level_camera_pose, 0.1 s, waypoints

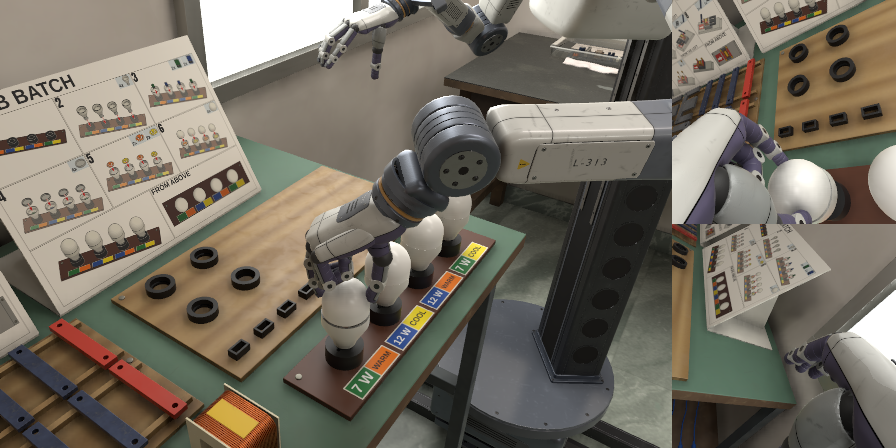R 38 370 1144, -30 94 -15, -84 -34 -43, 96, tips 15 -12 123, 21 106 124, 4 106 125, -13 107 122, -28 104 102. L 16 422 506, 3 100 -1, 98 -3 -18, 29, tips 15 -16 124, 15 -75 125, 6 -45 62, -10 -43 56, -22 -42 51. Base. Camera 1358, 1 55 84, 100 -1 0
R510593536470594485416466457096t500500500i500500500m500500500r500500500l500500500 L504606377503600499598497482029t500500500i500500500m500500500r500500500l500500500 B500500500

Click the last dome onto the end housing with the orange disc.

L504606377503600499598497482014t501483497i502516497r500501500l501501501
